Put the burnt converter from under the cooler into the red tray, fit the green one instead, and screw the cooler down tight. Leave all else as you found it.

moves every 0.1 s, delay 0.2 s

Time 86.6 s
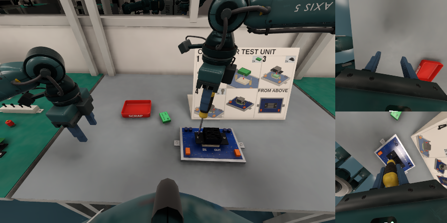C543 R528562327500600501524499597029e597504294 L440585319501600500504499600056e379546277 E500543

R501506500499442500500e503513505
R501506499500442500500
R501506499500442500500
R501506500499442500500
R501506500499442500500e502511504
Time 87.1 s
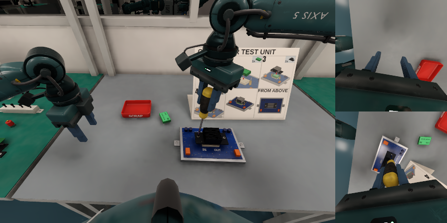C543 R528563326500600501434499575029e598509296 L440585319501600500504499600056e379546277 E500543

R502506500500441500500e502510503
R502506500500441500500e502511503
R501505500500442500500e501512504
R501505500500442499500e501512504
R501505501500442500500e500512504
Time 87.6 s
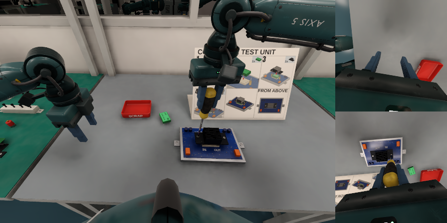C543 R529563326500600501405500468029e599515298 L440586319501600500504499600056e379546277 E500543

R501505501499445500500e501510503
R501505501499465500500
R501505500500486500500
hold
hold
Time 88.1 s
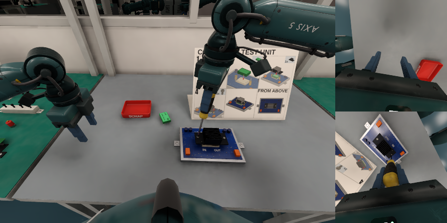C543 R529563326500600501452500413029e600519299 L440586319501600501504499600056e379546277 E500543

R500500500499505499500
R500494500499513499500
R500489500500530500500
R500486499500546500500
R500487500500554500500e499484494
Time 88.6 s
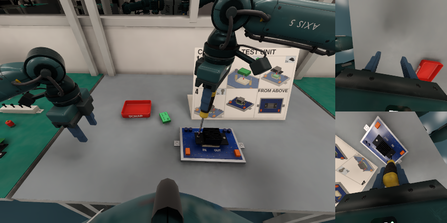C543 R529561326500600500440500420029e599518299 L440586319501600500504500600056e379546277 E500543

R500488500500556500500e498482493
R502488500500556500500e500484493
R504489500500556500500e501486493
R506492500500556500500e504487491
R509494500500556500500e505489490
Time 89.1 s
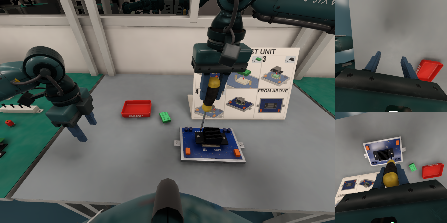C543 R529554326500600500400500508029e598510296 L440585319501600500504500600056e379546277 E500543

R511496500500557500500e507490489
R512498500500556500500e507491489
R512500500500556500500e507491489
R512500500500556500500
R512500500500556500500
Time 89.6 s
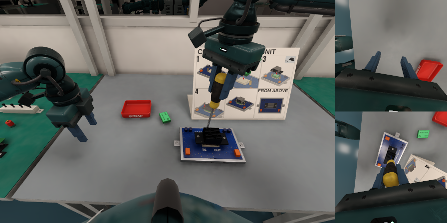C543 R535552326500600500466500594029e602503290 L440585319501600500504500600056e379546277 E500543

R512500501500556499500e505491489
R512499501500556499500e504490488
R511499500500556500500e504491488
R512500500500556500500e505491488
R513500500500556500500e504491489
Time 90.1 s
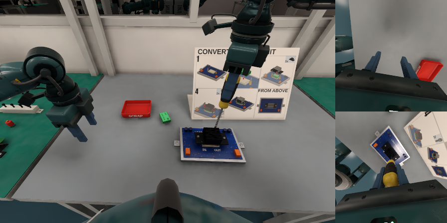C543 R541552326500600500556500583029e604499285 L440585319501600500504500600056e379546277 E500543

R513499500500556499500e504491488
R512500500500556499500e502492489
R512501500500556499500e502491488
R512502500500556500500e503494490
R511504500500557500500e506501494
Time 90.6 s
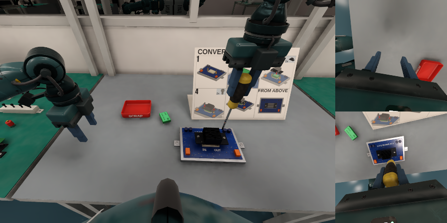C543 R549552326500600500599500484029e607494278 L440585319501600500504500600056e379546277 E500543

R509507499500556500500e507506498
R505510499500556499500e505505500
R502511499500554499500e504507503
R500512500499541500500e503507504
R500511500500526501500
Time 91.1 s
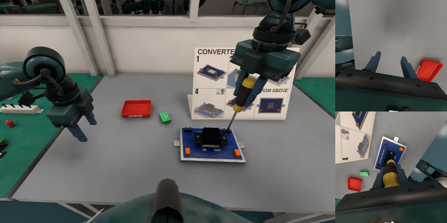C543 R553556326501600501545500411029e609495276 L440585319501600500504500600056e379546277 E500543

R500506500500512500500
R500501499500504500500
R500500500500501500500
R500500500
hold
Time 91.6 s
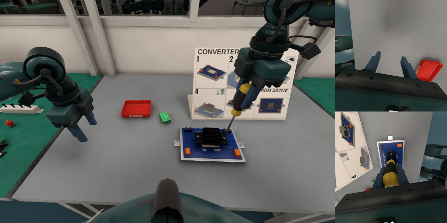C543 R553559326500600500513500401029e610497277 L440586319501600500504500600056e379546277 E500543

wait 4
R500502500500514500500
R501505499500528500500
R501507499500533500500
R500506499500530500500
R500504500500519500500
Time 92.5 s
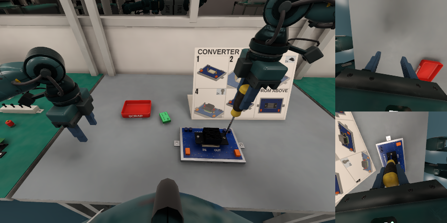C543 R553561326500600500492501400029e610496277 L440586319501600500504500600056e379546277 E500543

R500502500
R500503500
R500505500500499500500
R500506500500493500500
R500506500500483500500
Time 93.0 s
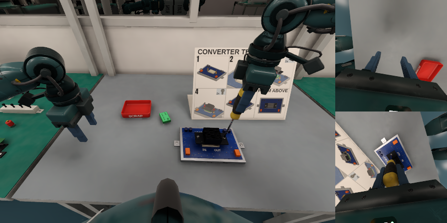C543 R553563326500600501464501407029e609496277 L440586319501600500504500600056e379546277 E500543

R500506501500465500500e503507503
R500506501500449501500e505510504
R501506501500442501500
R501506500500441501500
R500506500500441500500
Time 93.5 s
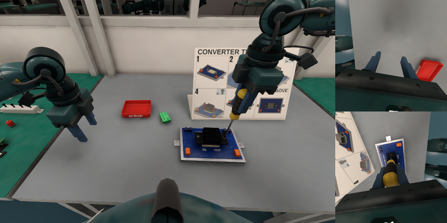C543 R553563326501600501511501401029e610498278 L440586319501600501504499600056e379546277 E500543

R500506500500441500500
R500506501500441500500e504511504
R500506501500441501500e503509503
R500506500500440500500
R500506500500441500500
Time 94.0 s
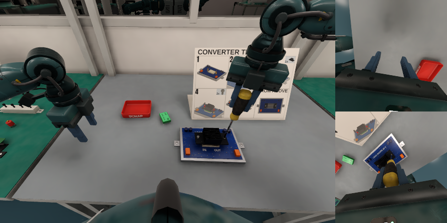C543 R553564326500600501593500463029e613504281 L440586319501600501504499600056e379546277 E500543

R500506500500440500500
R500506500500441501500e503510503
R501506500500440500500e503509502
R500506499500441500500e503510502
R501506499500441500500e503510502
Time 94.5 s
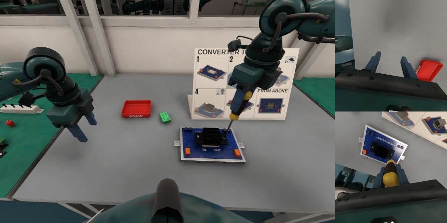C543 R552564326500600501576499565029e614509282 L440586319501600501504499600056e379546277 E500543

R501506499499441500500e503509502
R501506499499441500500e503510503
R501506499499440500500e503511503
R501506499499440500500e503509502
R501506499499441500500e502509502
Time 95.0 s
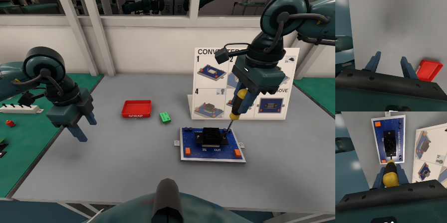C543 R552563326500600501479499598029e615513284 L440585319501600501504499600056e379546277 E500543

R501506499499440500500e502509502
R502506499499441500500e502510502
R502506499499441500500e502510502
R501504500499445500500e502507501
R501498500499465500500
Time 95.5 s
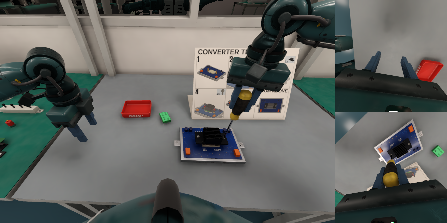C543 R552563325500600501403500526029e616517284 L440586319501600500504499600056e379546277 E500543

R501491500499486500500
R501490499
hold
hold
hold
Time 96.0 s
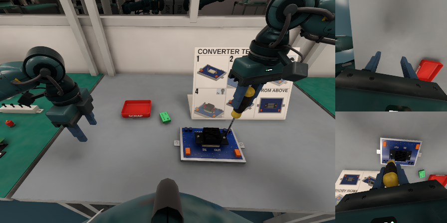C543 R553561325500600500404500474029e616517284 L440585319501600500504500600056e379546277 E500543

R499500500500525500500
R499500500500549500500
R499500501500559500500e498491498
R499500501500559500500
R499499501500559500500
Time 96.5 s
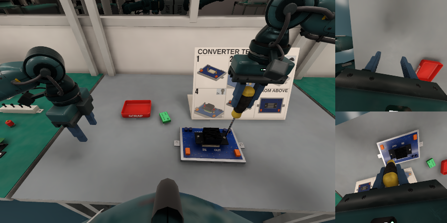C543 R552561325500600500405500530029e615515284 L440585319501600500504500600056e379546277 E500543

R500500500500559500500e499492497
R500500501500559500500
R500500501501559500500
R500500501500560500500e498491497
R500500501500560500500
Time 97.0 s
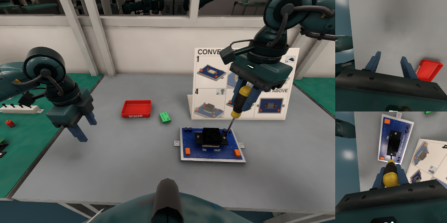C543 R552561325500600500472500596029e615512283 L440586319501600500504500600056e379546277 E500543

R500499501500560500500
R500500501500559500500e498491496
R500500501500559500500
R500499500500559500500
R501500500500559500500e497490496
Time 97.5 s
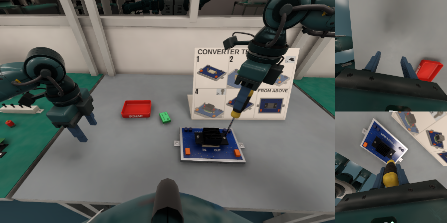C543 R552561326500600500574500568029e614508282 L440586319501600500504500600056e379546277 E500543

R501500500500559499500
R500500500500559499500
R500500500500559500500e496489495
R501500500500559500500
R501499500500560500500
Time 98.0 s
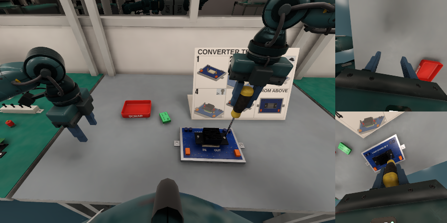C543 R553561326501600500594500465029e612503280 L440586319501600500504500600056e379546277 E500543

R501499500500560500500
R501499499499555500500e499496498
R500500499499535500500
hold
hold
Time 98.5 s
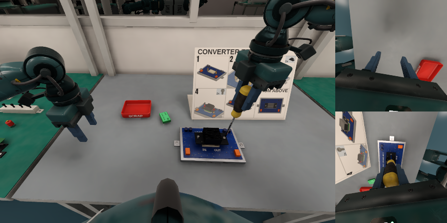C543 R553561326500600500518500402029e611498277 L440586319501600500504500600056e379546277 E500543

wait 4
R500500500500501500500
hold
hold
R500505500501498500500
R500510500501496500500
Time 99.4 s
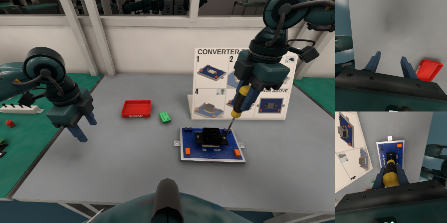C543 R553561326500600500512500401029e611498278 L440586319501600500504500600056e379546277 E500543

R500510500500491500500
R500507501500482500500
R500506501500465500500
R500506501500450500500
R500506501500443500500
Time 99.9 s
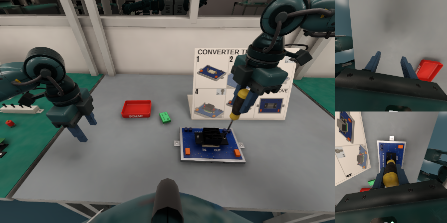C543 R553563326500600501527501404029e611500279 L440586319501600501504499600056e379546277 E500543

R500506500500442501500e504511503
R500506500500442501500e504510503
R500506500500442500500e504511504
R500506500500441500500e504511504
R500506500500441500500e503511503
